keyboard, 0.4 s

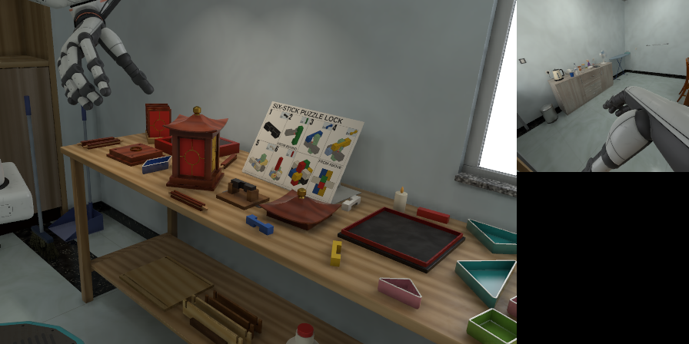R -260 156 925, 63 73 -27, -30 -9 -95, 136, tips 21 -15 175, 30 148 177, 6 149 178, -18 150 173, -40 147 146. Base. Camera 585, 2 33 94, 100 -5 0

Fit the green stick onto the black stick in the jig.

> a1 f3 w17 q3
